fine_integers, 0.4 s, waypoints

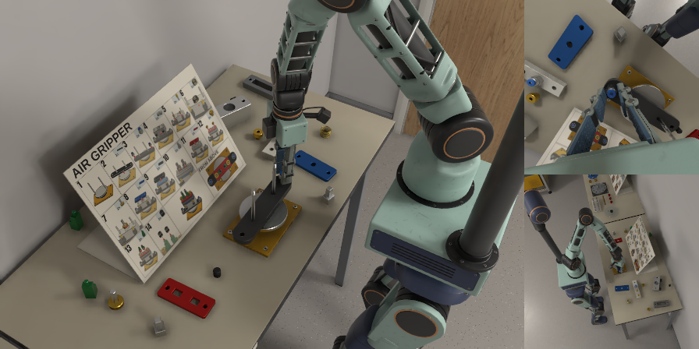R 362 -4 92, 0 0 -100, -76 65 0, 26. Base. Camera -53 844 1054, 34 -61 -72, -87 -50 1
36208,-429,9215,-13164,28509,-38,2568,0,0,0

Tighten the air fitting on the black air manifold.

36197,-384,9289,-24533,19610,-12,2570,-5,-3,-1
